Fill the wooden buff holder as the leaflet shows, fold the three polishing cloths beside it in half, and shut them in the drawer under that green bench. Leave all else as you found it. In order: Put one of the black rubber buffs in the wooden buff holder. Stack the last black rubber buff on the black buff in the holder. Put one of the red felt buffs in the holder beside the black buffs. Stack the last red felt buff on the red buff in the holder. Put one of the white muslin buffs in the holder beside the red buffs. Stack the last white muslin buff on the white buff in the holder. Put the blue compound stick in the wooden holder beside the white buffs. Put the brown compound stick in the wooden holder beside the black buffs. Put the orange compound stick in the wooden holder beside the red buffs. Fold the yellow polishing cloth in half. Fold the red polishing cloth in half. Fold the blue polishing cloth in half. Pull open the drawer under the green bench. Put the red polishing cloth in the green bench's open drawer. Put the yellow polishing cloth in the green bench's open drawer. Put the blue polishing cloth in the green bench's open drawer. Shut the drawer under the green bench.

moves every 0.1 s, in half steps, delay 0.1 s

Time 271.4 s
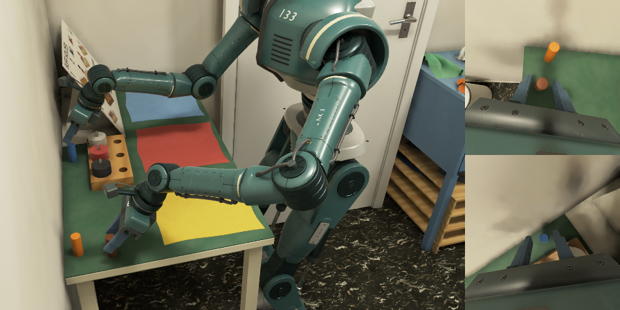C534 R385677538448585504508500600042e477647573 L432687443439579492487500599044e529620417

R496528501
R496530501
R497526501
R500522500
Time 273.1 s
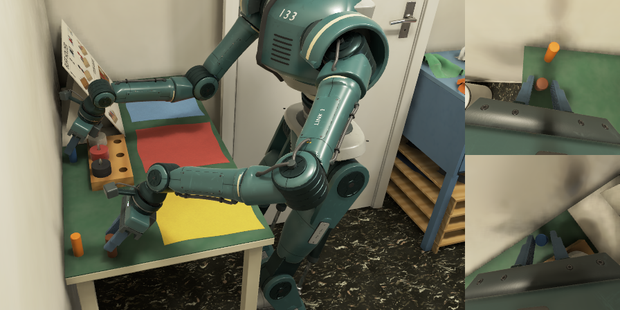C534 R384687538448585504508500600032e477648573 L432687443439579492487500599029e529620417

L500500500500500500495
R500500500500500500495
L500500500500500500495
R500500500500500500495
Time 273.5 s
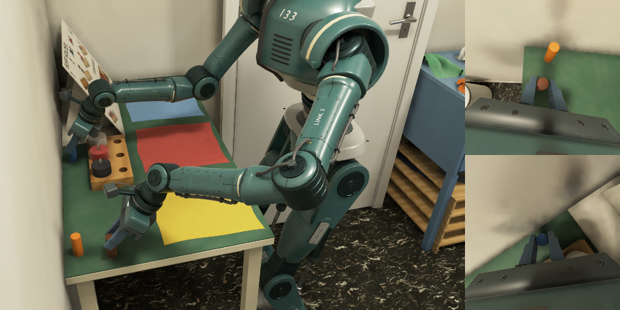C534 R384687538448585504508500600022e477648573 L432687443439579492487500599021e529620417

L500500500500500500495
R500500500500500500495
L500500500500500500495
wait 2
R500494500
R500486500
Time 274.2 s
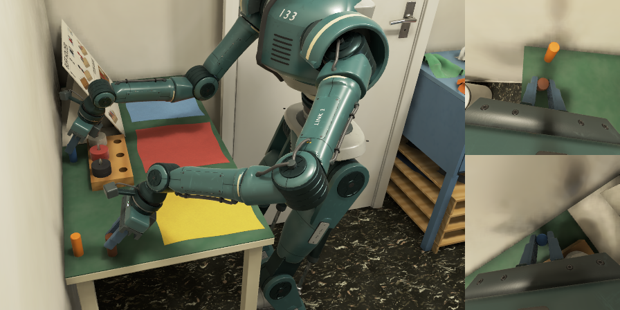C534 R384687538448585504508500600021e477648573 L432687443439579492487500599021e529620417

R500476500
R503468499
R503462499
R502456501
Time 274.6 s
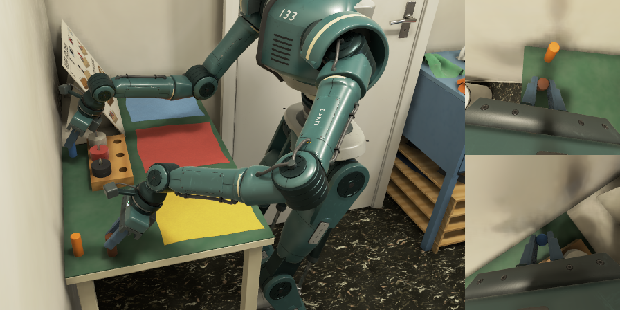C534 R385680537447585504508500600021e477647573 L432687443439579492487500599021e529620417

R502446501
R504440499
R512440502e497494491
R524448505500502500500
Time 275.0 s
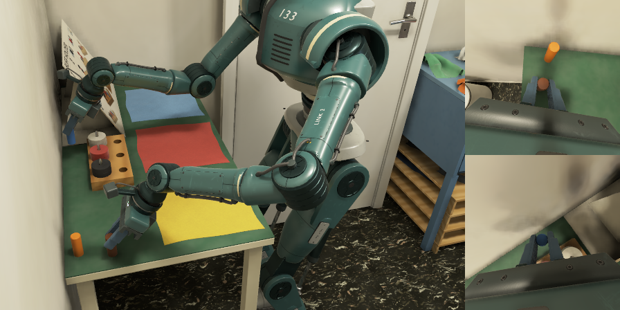C534 R386668538447585504508501600021e475646572 L432687443439579492487500599021e529620417

R541466511500508500500
R552482514500510500500
R560494516501510498500
R559498518503510499500
